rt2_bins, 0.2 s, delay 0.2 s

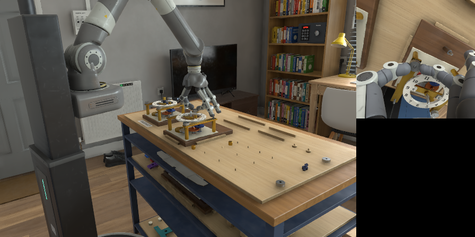R 519 -97 108, 0 1 -100, 21 -98 -1, 16, tips 0 -22 158, 30 106 171, 0 17 160, -30 105 171. Base. Camera -375 -1000 461, 63 72 -30, 74 -67 -5

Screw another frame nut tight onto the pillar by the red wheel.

0 128 128 128 128 128 214 215 128 126 128 128 128 128 128 130 128 128 128 128 128 128 128
